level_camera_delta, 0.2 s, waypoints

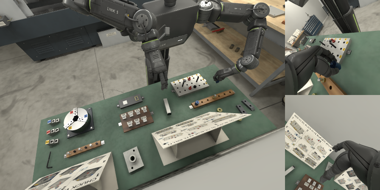R 34 388 340, 0 100 0, 32 0 -95, 81, tips 13 -11 103, 20 89 104, 5 90 105, -8 33 56, -18 32 51. L 474 721 588, 1 100 -1, 98 -1 -20, 16, tips 12 -23 104, 21 -52 106, 5 -53 105, -8 -34 48, -18 -34 44. Base. Camera 815, -7 83 56, 100 8 0

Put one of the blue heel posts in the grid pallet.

R500500500500500500500t500500500i500500500m500500500r500500500l500500500 L447499537501518501485t502482494i498511496m500508497r499499499l500500500 B500500500
